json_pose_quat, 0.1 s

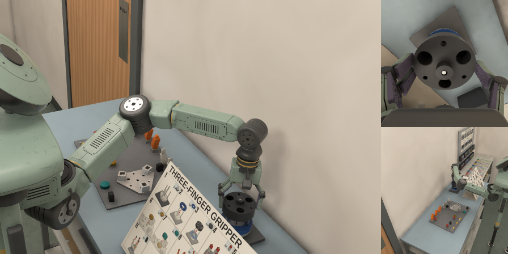R 734 -175 122, -1 -2 -100, 80 -60 0, 99. Base. Camera -15 -936 1014, 49 70 -52, 84 -53 9
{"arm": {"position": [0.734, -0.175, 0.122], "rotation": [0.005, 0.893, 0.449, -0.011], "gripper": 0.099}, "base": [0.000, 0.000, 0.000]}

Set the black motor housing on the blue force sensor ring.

{"arm": {"position": [0.734, -0.175, 0.101], "rotation": [0.005, 0.893, 0.450, -0.011], "gripper": 0.088}}
